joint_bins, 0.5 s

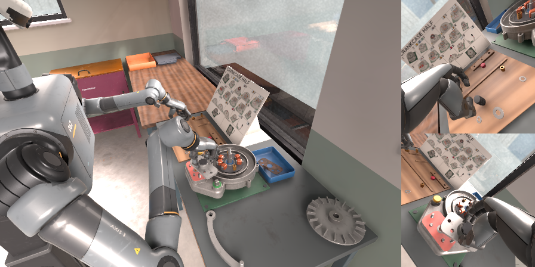R joints 29 36 -55 129 16 -88 57, 465 -11 158, -2 1 -100, 96 29 -1, 41, tips 18 18 124, 26 75 125, 6 76 125, -14 43 56. L joints -14 52 1 123 42 -62 16, 481 378 106, -1 0 -100, -99 12 1, 14, tips 17 -25 108, 26 -67 109, 6 -44 75, -13 -40 67. Torso joints 759. Base. Camera 286 -575 702, 24 78 -58, 93 -35 -8

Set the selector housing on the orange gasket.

135 91 108 111 93 84 179 70 128 128 128 128 128 128 128 128 128 128 128 128 128 128 128 128 128 128 128 37 128 128 128 128 128 128 128 128 128 128 128 128 128 128 128 128
